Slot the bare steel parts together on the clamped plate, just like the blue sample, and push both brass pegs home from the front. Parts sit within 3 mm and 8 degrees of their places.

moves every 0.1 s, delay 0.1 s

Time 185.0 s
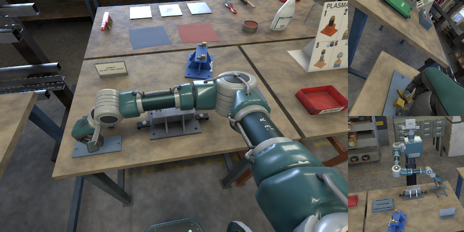C553 R431631312498600501400498504009t515528624i516561623m506543574r490540566l478539560e538576321 E490554

R503499496i502490497m500500497r500500497
R503496495t499490503i498512504m500500502r500500502l500500502e502492502
R503496494t498484504i497515504r500500502l500500502e501495501
R501497496i497513503r500500502e500499500
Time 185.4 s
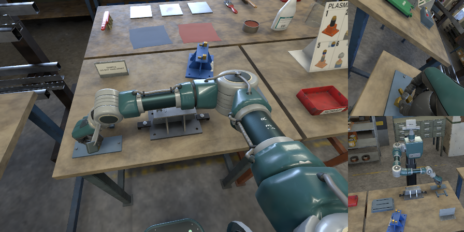C554 R433630310500600500400500505003t516535623i516561624m506543573r490540565l479539559e539575321 E490554

Rt500496501i500502500r500500501e500499500
hold
Ri500498500
Rt500501500
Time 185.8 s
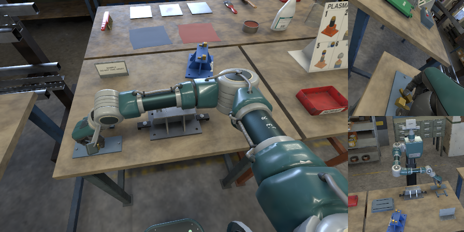C554 R433630310500600500400500505014t515526625i515567625m506543574r490540566l479539559e539575321 E490554

R499500497
R499501495
R500505494
R500507495500501500500
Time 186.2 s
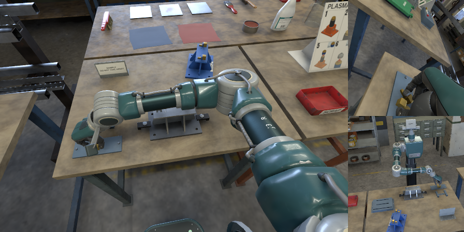C554 R433631309500600500400500505013t515527625i515567626m506543574r490540566l479539559e539575321 E490554

R500508498
R499508500
R500505503
R500502504
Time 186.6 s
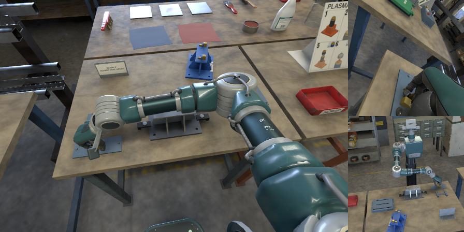C554 R433634309500600500400500506013t515527625i515567626m506543574r490540566l479539559e539577320 E490554

R500501504
R499500503
R499500501
hold
